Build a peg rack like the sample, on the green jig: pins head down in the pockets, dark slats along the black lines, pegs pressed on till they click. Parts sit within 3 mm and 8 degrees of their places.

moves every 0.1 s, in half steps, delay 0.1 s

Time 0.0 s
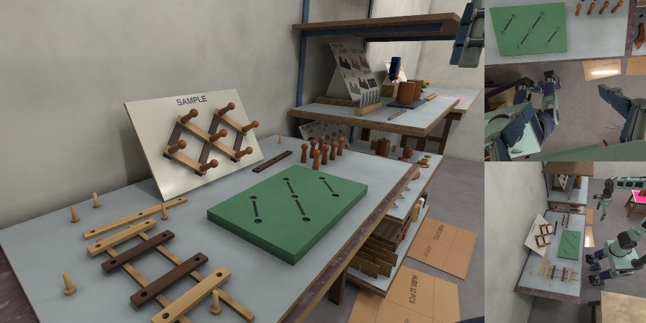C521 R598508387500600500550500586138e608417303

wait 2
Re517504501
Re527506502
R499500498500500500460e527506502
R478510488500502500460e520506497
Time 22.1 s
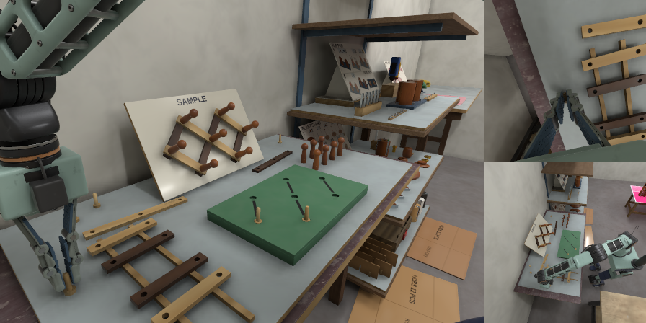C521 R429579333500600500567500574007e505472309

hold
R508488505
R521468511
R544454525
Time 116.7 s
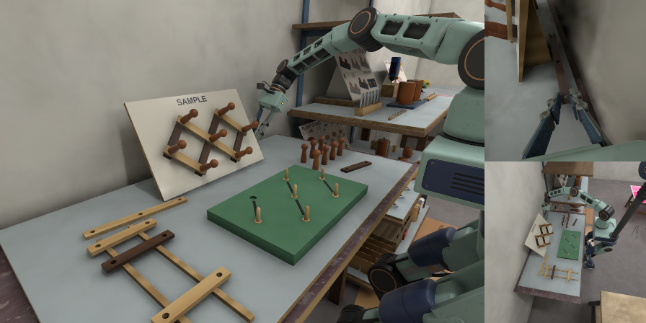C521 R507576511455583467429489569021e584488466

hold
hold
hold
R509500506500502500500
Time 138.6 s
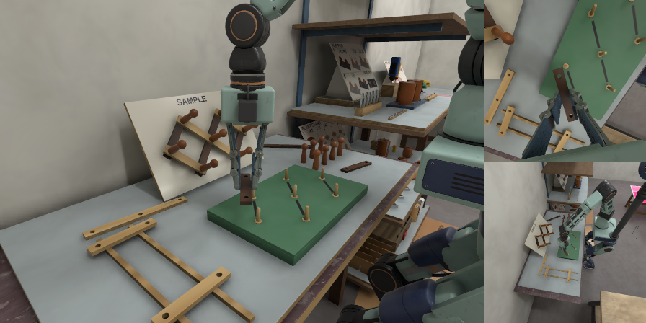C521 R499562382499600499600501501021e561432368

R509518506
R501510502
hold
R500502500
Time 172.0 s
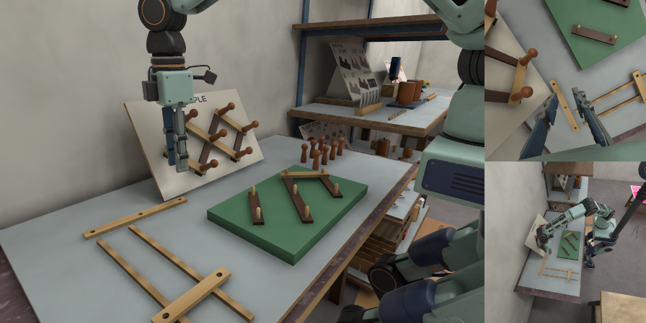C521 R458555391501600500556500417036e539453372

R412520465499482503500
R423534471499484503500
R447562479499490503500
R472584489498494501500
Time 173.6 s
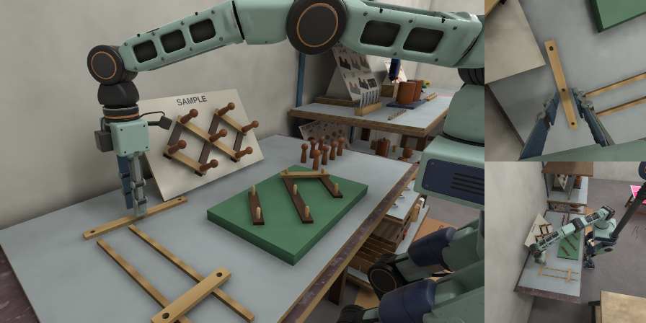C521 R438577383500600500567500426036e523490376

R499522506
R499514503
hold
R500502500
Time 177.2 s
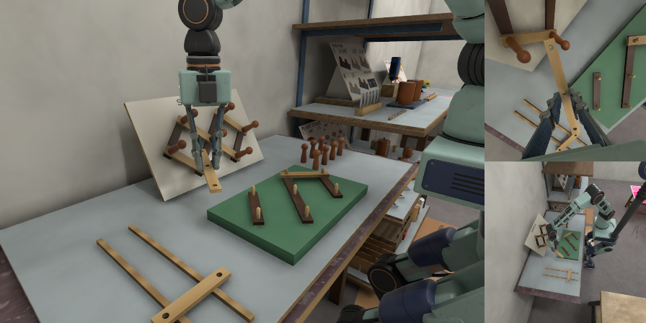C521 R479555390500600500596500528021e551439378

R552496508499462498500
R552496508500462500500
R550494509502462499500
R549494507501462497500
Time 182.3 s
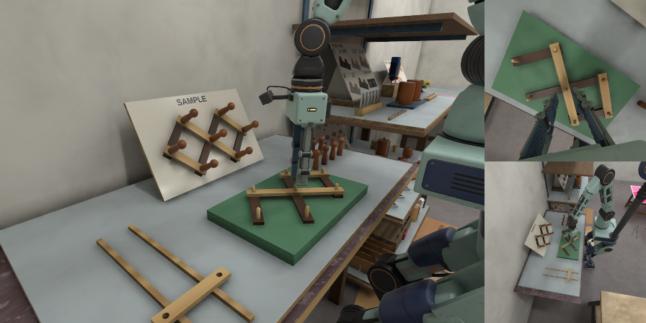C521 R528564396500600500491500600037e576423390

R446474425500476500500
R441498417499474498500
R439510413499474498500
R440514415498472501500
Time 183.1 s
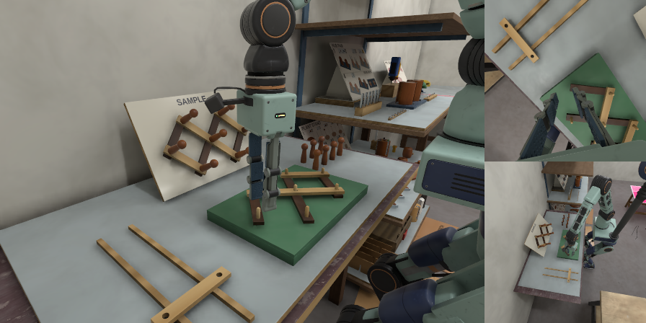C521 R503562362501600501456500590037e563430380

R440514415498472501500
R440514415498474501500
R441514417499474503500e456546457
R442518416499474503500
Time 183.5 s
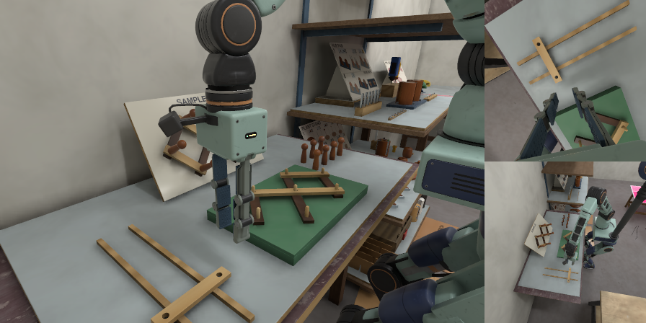C521 R490565344501600500438500579037e551439374

R446524421499474503500
R456530438498480501500
R474534462498488501500
R488530484499494503500
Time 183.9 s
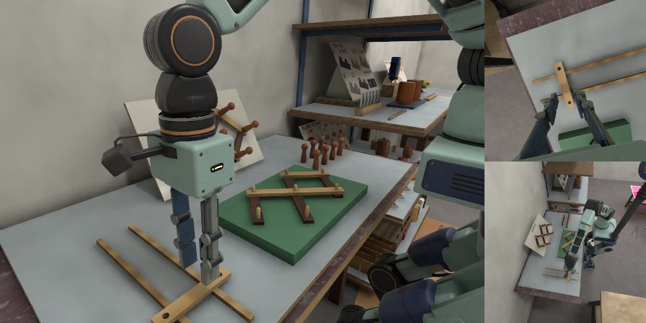C521 R479571329501600500426500567037e542451365

R495520496
R500510500
hold
hold
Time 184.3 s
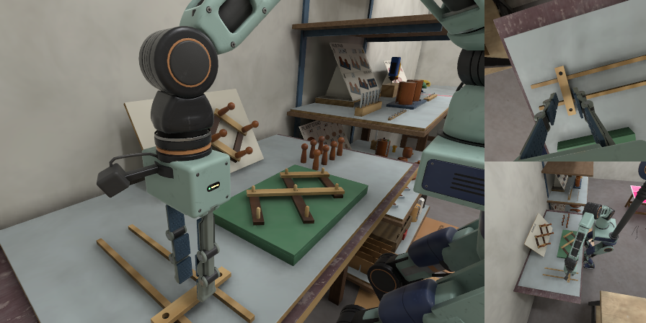C521 R478575328500600500425500566036e540454363

hold
hold
R498516501
R496528500
R496526500
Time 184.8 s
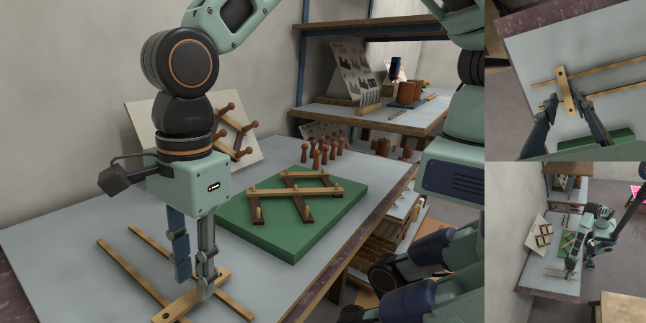C521 R478575328499600500425499566037e539455363

R498512501
R500504500
R500502500500502500500
R500502500
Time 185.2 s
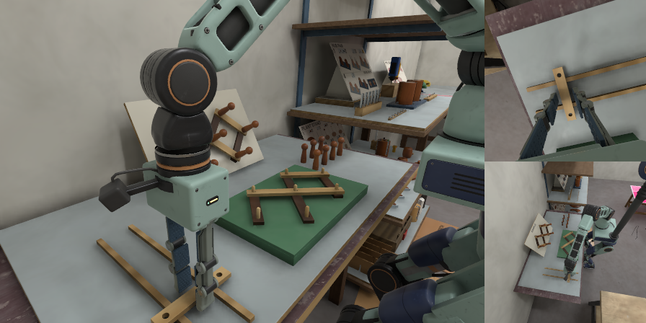C521 R478579328500600500425500566037e538457363

hold
hold
R500500500500500500463
hold
hold
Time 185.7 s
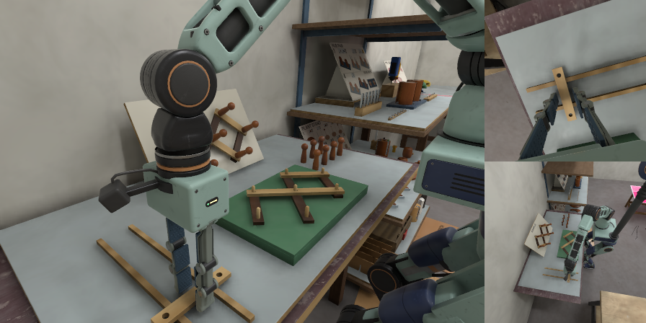C521 R478579328500600500426500567036e538457363

hold
hold
hold
R506488506500502500500
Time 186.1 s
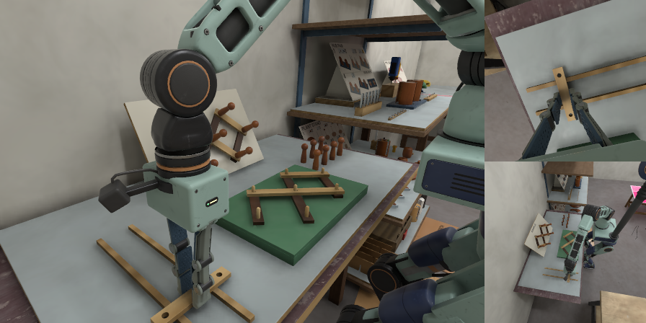C521 R478579328500600500426500567021e538457363

R515466517500508500500
R528452534500518500500
R544456555499530498500
R556466566499536498500
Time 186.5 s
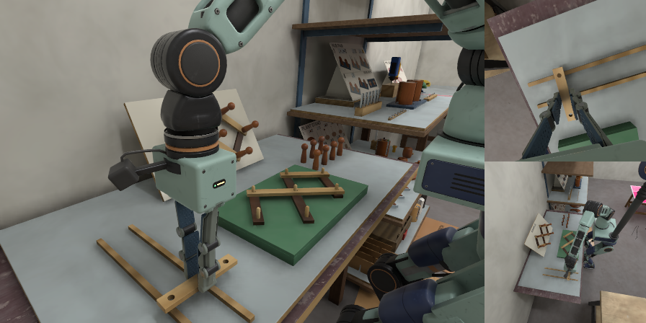C521 R481573332499600500430499572021e542451365

R559472572501536497500
R562476572501536497500
R561480575501536497500
R561480575502536499500
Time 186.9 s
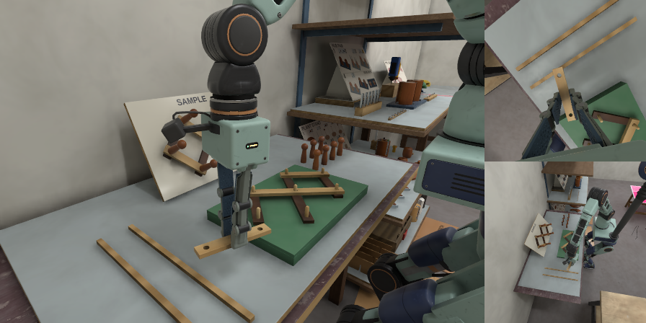C521 R494567347499600499452500588021e553438372

R562480572502536499500
R560484573501536497500
R560488573501536497500
R551500562501530497500
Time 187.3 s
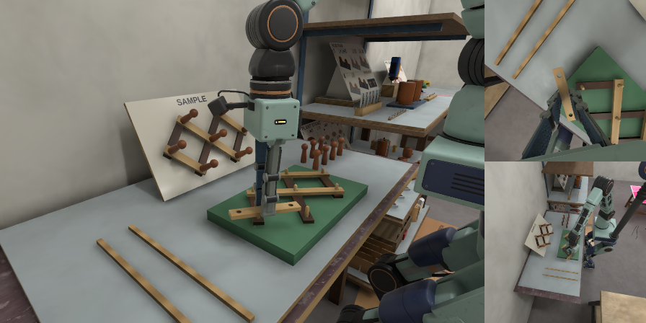C521 R507563362499600500477500597021e564429378

R535514542502520499500
R518522522502510499500
R507518507
R501510502
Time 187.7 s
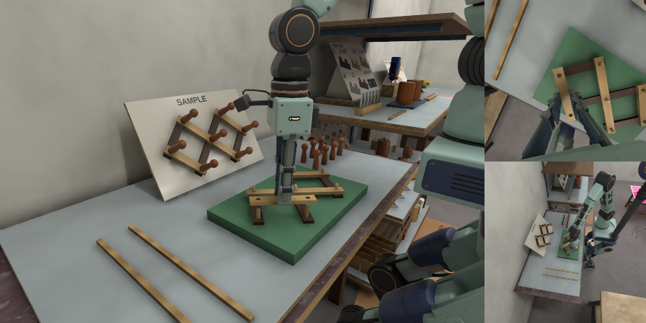C521 R515565372500600500494500600021e568426380

hold
R500502500
hold
hold
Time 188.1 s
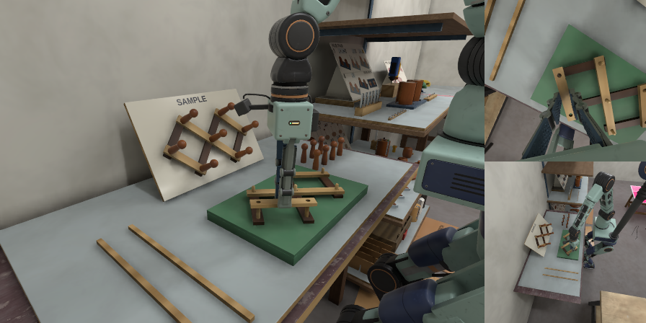C521 R516567372500600500494500600021e567427380

hold
R500502500
R499506503
R499512503
R500516500
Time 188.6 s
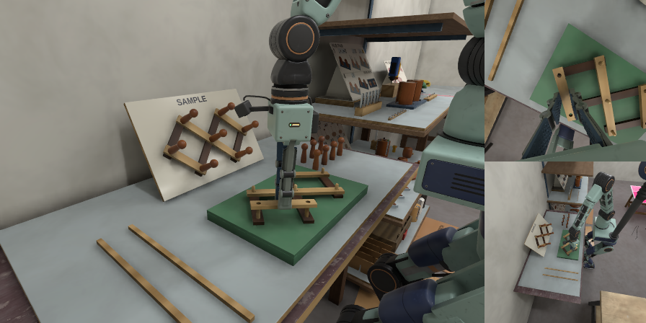C521 R516568373500600500494500600021e567427380

hold
R500504500
hold
hold
R500510500
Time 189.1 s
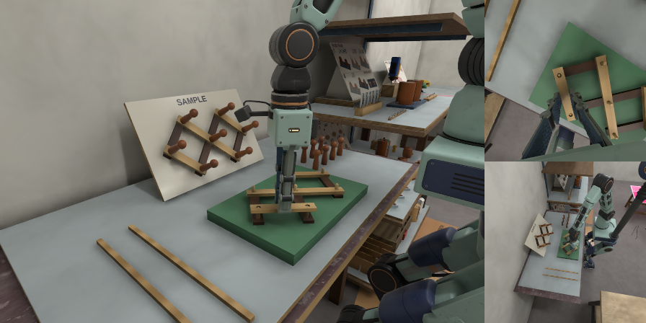C521 R516570373500600500494500600021e565428380

R500520500
R500520500
R500514500
hold
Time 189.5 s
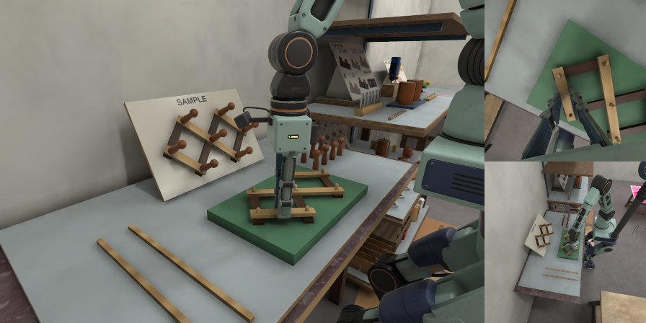C521 R516573373500600500494500600021e563430380

hold
hold
R500500500500500500517
hold
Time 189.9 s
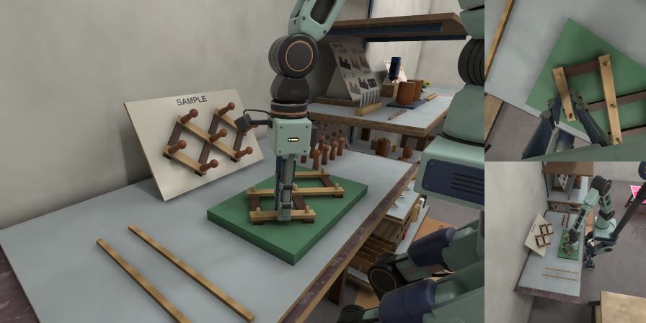C521 R516573373500600500494500600021e562430380

hold
hold
R500496500
R502472503
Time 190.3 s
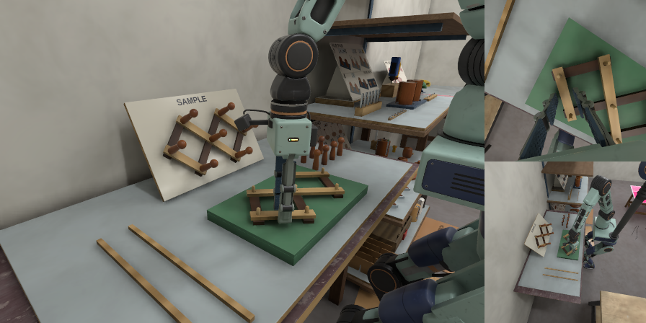C521 R516573373500600500494500600038e562430380

R505446511500502500500
R518440540500512500500
R531452572500522500500
R541468592500526500500
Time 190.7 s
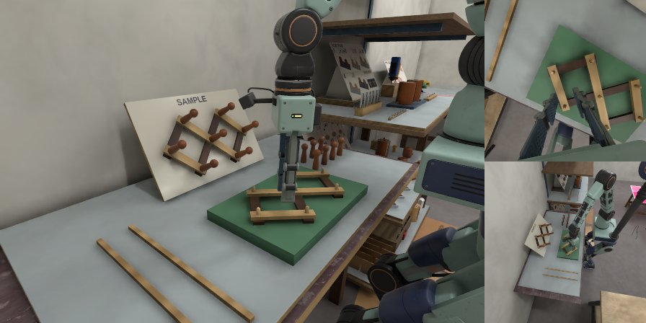C521 R518563379500600500500500600038e570425382

R543482598500528500500
R544492600500528500500
R545494602501528497500
R546494599501526497500
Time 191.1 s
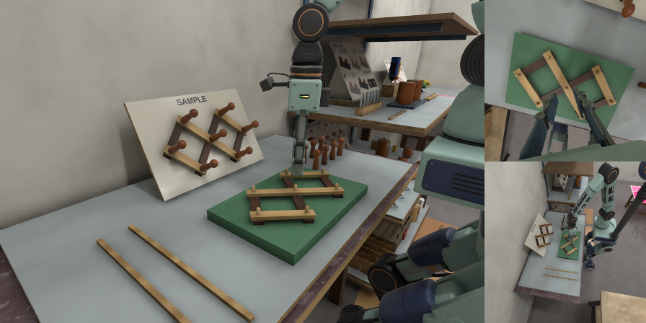C521 R528560400499600500520501598038e580421388

R544496600502526499500
R545496602502528499500
R546494599502528499500
R547494601502526499500
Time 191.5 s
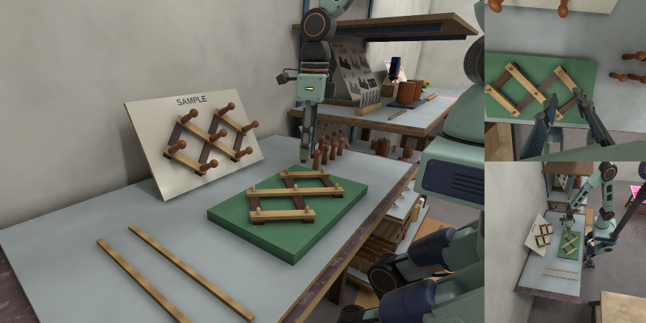C521 R538558421500600499540501592038e585420394

R544494600502526499500
R544498600502528499500
R544502597502526499500
R538510587502522499500
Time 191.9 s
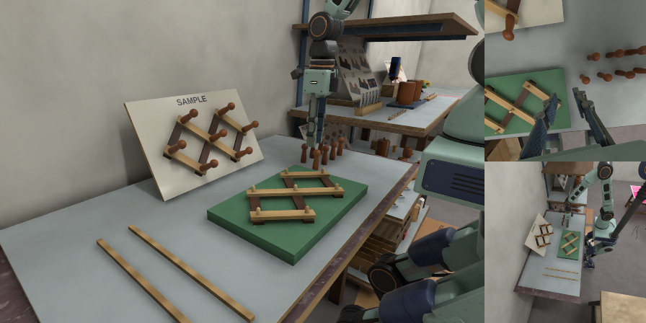C521 R548558443500600499558501582038e586421401

R532520570502518499500
R517526539502510499500e477514524
R506526513503504501500
R500516500
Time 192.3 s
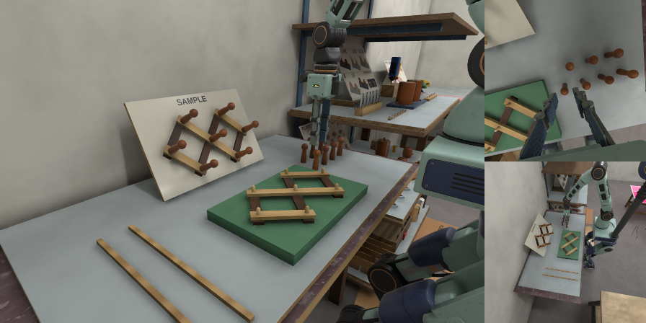C521 R553562455500600499566501575038e583424408

hold
R500500500
hold
R499504498
R498528497
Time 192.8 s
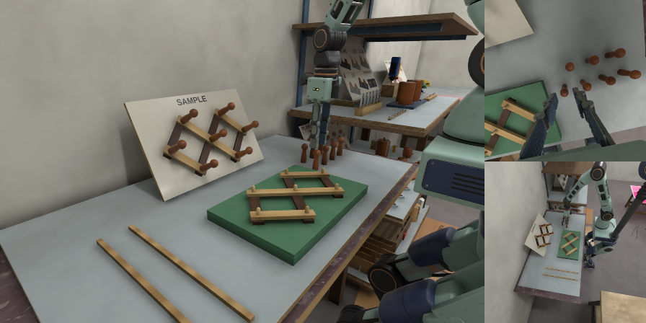C521 R553563455500600500566500575038e582424409

R496552498
R497564499
R499560498500500500500
R502542499
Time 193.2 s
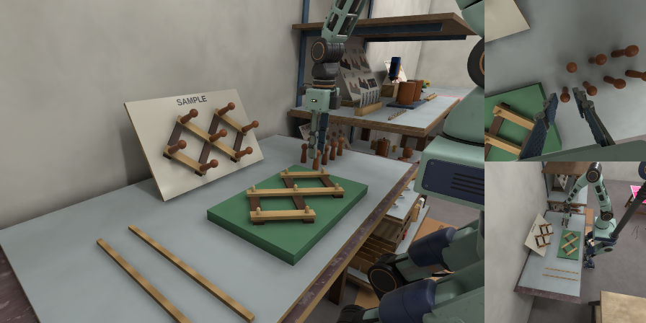C521 R553573454500600500566500575038e577429414

R500522500
R500508500
hold
hold
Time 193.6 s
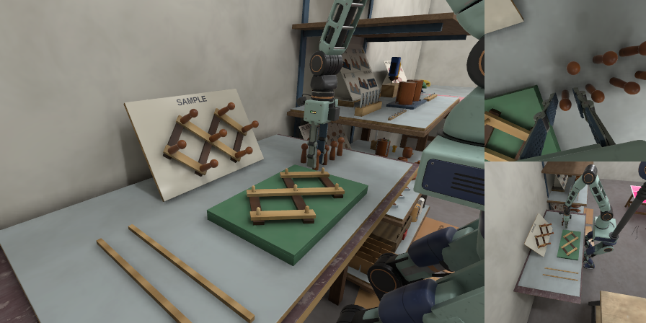C521 R553579454500600500566500575038e574432418

hold
R500500500500500500462
hold
hold
hold
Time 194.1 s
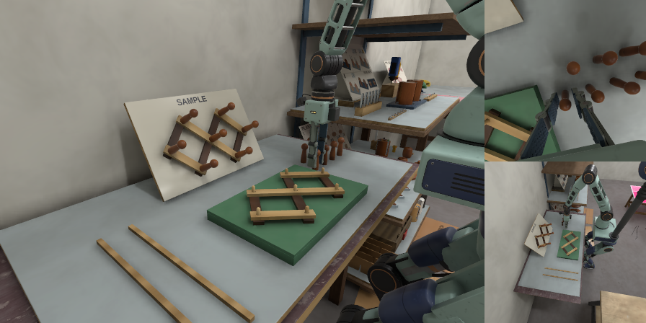C521 R553579454500600500566500575028e574432418

hold
hold
R499484498
R498456497
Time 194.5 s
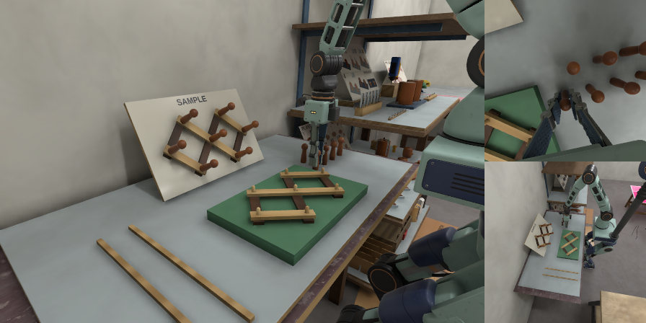C521 R553579454500600500566500575019e574432418

R486440478
R468440449
R454454423
R448470410
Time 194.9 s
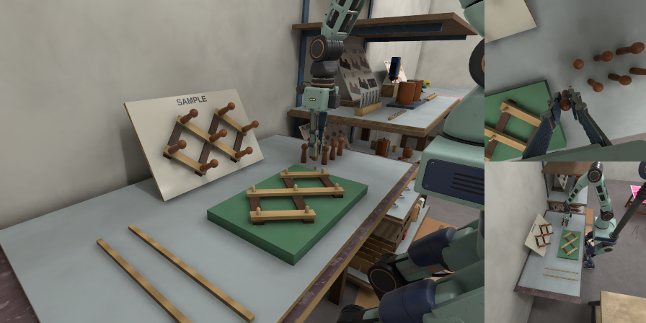C521 R550568449499600500566500575019e578426409

R444482407
R443488406
R443490406
R445490405
